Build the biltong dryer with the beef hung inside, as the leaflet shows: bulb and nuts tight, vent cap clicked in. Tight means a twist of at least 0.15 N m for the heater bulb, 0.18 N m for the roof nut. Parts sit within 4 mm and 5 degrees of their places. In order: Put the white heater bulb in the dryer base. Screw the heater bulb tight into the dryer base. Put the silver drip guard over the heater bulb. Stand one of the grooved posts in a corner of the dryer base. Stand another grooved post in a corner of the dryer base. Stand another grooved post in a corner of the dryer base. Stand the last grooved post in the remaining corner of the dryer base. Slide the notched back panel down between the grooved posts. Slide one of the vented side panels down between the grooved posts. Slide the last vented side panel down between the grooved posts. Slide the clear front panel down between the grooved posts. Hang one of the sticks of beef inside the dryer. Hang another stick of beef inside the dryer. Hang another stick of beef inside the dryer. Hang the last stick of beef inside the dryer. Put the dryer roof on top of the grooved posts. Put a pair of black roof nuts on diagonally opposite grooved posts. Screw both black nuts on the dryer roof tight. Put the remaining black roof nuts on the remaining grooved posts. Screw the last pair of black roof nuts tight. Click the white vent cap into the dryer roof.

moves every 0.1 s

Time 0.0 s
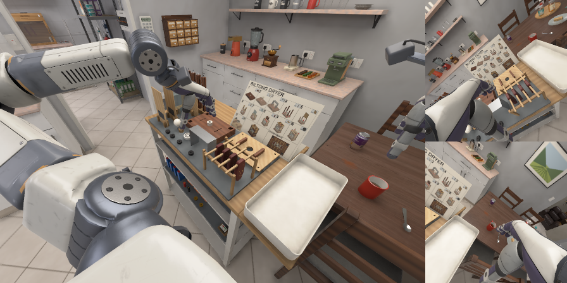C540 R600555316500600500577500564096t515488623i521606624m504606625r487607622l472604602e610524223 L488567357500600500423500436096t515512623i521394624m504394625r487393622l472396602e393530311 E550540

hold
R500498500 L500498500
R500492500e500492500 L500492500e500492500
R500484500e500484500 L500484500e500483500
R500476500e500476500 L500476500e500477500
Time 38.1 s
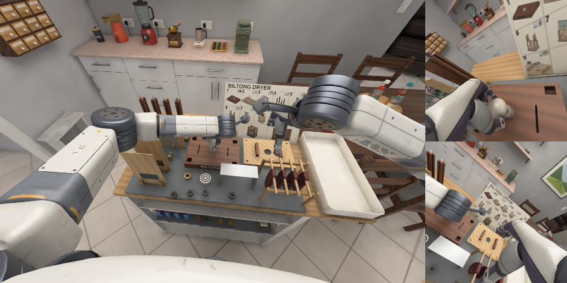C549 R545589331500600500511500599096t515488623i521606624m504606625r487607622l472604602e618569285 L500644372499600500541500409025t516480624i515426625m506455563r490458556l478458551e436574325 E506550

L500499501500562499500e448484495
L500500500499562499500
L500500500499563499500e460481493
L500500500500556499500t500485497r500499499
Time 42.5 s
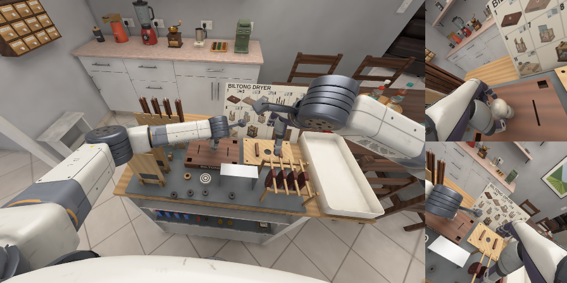C549 R545589331500600500511500599096t515488623i521606624m504606625r487607622l472604602e618569285 L499643372501600500542500409031t515485625i515421626m506456574r490460566l478461559e429586320 E506550

L501501500499437502500
L500501499498438501500e563508498
L500501498499437501500
L500501498499439502500e560488497
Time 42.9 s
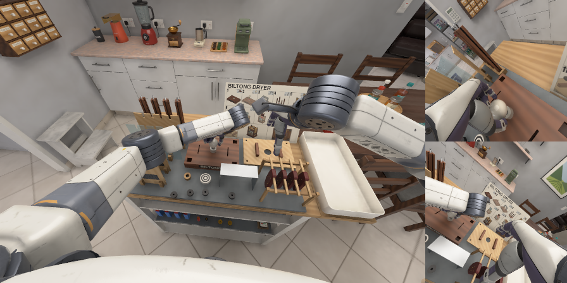C549 R545589331500600500511500599096t515488623i521606624m504606625r487607622l472604602e618569285 L499643372501600501595499469031t515485625i515421626m506456574r490460566l478461559e451589319 E506550

L501502498498444501500e556476499
L500499500499451501500e550469499
L500499500500468500500
hold
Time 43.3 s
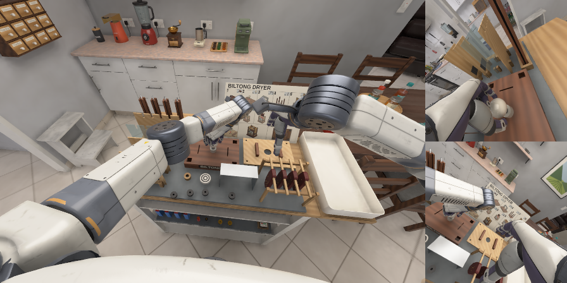C549 R545589331500600500511500599096t515488623i521606624m504606625r487607622l472604602e618569285 L500644372500600500597500525031t515485625i515421626m506456574r490460566l478461559e470580318 E506550

hold
L499499500
hold
L500500500
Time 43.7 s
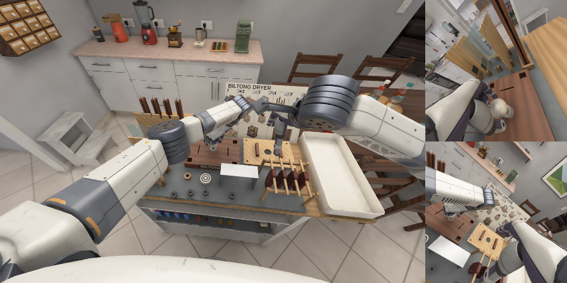C549 R545589331500600500511500599096t515488623i521606624m504606625r487607622l472604602e618569285 L500643372500600500597500525031t515485625i515421626m506456574r490460566l478461559e471580318 E506550

hold
Lt499495500i500505500
L500500500500502500500
L500500500500504500500t500495500i500506500e495497503
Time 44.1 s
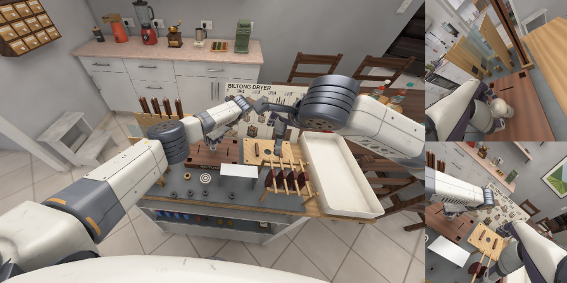C549 R545589331500600500511500599096t515488623i521606624m504606625r487607622l472604602e618569285 L500644372500600500597500523026t515482625i515424626m506456574r490460566l478461559e470580318 E506550

L500500500500506500500t500499500i500501500e492496504
L500500500500514500500t501495499i501506499
L500500500500525500500t500489498i501511498m500500497r500500497l501500498
L499500500500539500500t500485497i502516497e461500510
